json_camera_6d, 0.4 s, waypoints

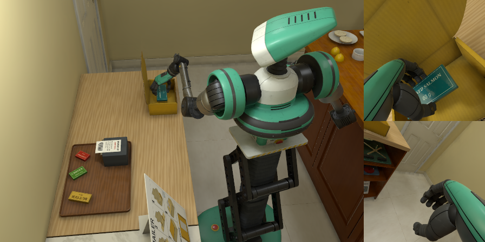R 530 -235 1936, -19 61 77, -72 -62 31, 42, tips 15 19 124, 21 75 126, 4 75 126, -13 75 122, -27 77 110. L -111 -168 1946, -1 76 65, 100 -4 5, 52, tips 15 -16 124, 21 -83 126, 4 -83 126, -13 -82 121, -27 -79 109. Base. Camera 2126, 0 -75 -66
{"right": {"position": [0.530, -0.235, 1.936], "rotation": [-0.664, 0.495, -0.560, -0.722, -0.620, 0.308], "gripper": 0.042, "thumb": [0.015, 0.019, 0.124], "index": [0.021, 0.075, 0.126], "middle": [0.004, 0.075, 0.126], "ring": [-0.013, 0.075, 0.122], "little": [-0.027, 0.077, 0.110]}, "left": {"position": [-0.111, -0.168, 1.946], "rotation": [-0.063, -0.654, 0.754, 0.998, -0.035, 0.053], "gripper": 0.052, "thumb": [0.015, -0.016, 0.124], "index": [0.021, -0.083, 0.126], "middle": [0.004, -0.083, 0.126], "ring": [-0.013, -0.082, 0.121], "little": [-0.027, -0.079, 0.109]}, "base": [0.000, 0.000, 0.000]}

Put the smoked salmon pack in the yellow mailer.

{"right": {"position": [0.529, -0.235, 1.935], "rotation": [-0.664, 0.495, -0.561, -0.722, -0.620, 0.307], "gripper": 0.041, "thumb": [0.015, 0.018, 0.124], "index": [0.021, 0.075, 0.126], "middle": [0.004, 0.075, 0.126], "ring": [-0.013, 0.075, 0.122], "little": [-0.028, 0.077, 0.110]}, "left": {"position": [-0.112, -0.129, 1.985], "rotation": [-0.084, -0.658, 0.749, 0.996, -0.050, 0.067], "gripper": 0.037, "thumb": [0.017, -0.043, 0.118], "index": [0.021, -0.068, 0.124], "middle": [0.004, -0.073, 0.123], "ring": [-0.013, -0.080, 0.121], "little": [-0.027, -0.080, 0.109]}, "base": [0.000, 0.000, 0.000]}
